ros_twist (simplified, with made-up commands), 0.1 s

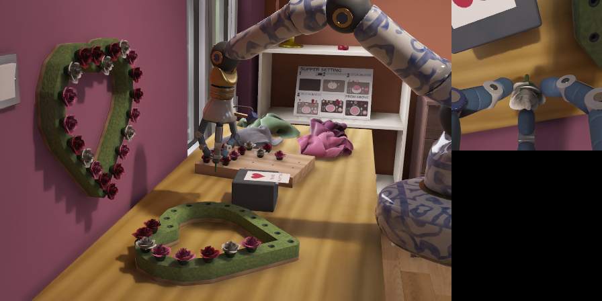R 632 -94 138, 9 -3 -100, 70 71 4, 31, tips 0 -24 146, 21 12 146, -20 11 146. Base. Camera 305 1253 529, 21 -94 -27, -97 -22 1

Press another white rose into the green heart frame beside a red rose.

twist: {linear: {x: 0.038, y: 0.228, z: -0.001}, angular: {x: -0.02, y: 0.00, z: 0.33}}
gripper: {position: 0.017}
thumb: {thumb_x: 0.000, thumb_y: 0.000, thumb_z: 0.000}
index: {index_x: 0.000, index_y: 0.000, index_z: 0.000}
middle: {middle_x: 0.000, middle_y: 0.000, middle_z: 0.000}
cmd_vel: {linear: {x: 0.000, y: 0.000}, angular: {z: 0.00}}
